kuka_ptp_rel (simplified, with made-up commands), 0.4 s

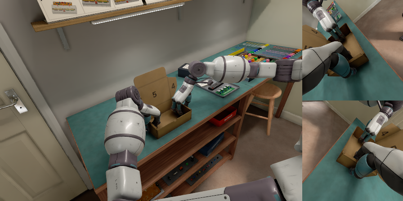R joints 85 35 -64 96 80 -66 -39, 721 -24 825, 10 -5 -99, 4 100 -5, 9, tips 21 44 152, 29 72 154, 6 74 154. L joints 70 40 -39 96 76 -85 -54, 723 199 824, 9 15 -98, -2 99 15, 9, tips 21 -43 153, 30 -71 153, 6 -74 154. Torso joints 423. Base. Camera 159 499 1431, 72 -42 -56, -57 -82 -11

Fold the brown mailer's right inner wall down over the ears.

R: PTP_REL {A1 -0.01, A2 0.04, A3 0.00, A4 0.14, A5 -0.05, A6 0.00, A7 0.11}
R: GRIP(14.2)
R: SET_thumb({thumb_x 0.2, thumb_y -5.0, thumb_z -0.1})
R: SET_index({index_x -0.1, index_y 3.1, index_z -0.4})
R: SET_middle({middle_x 0.0, middle_y 3.6, middle_z 0.0})
L: PTP_REL {A1 -0.08, A2 0.07, A3 0.03, A4 0.13, A5 0.00, A6 0.02, A7 0.04}
L: GRIP(13.4)
L: SET_thumb({thumb_x -0.2, thumb_y 4.9, thumb_z 0.5})
L: SET_index({index_x 0.0, index_y -0.8, index_z -0.9})
L: SET_middle({middle_x 0.0, middle_y -4.1, middle_z -0.1})
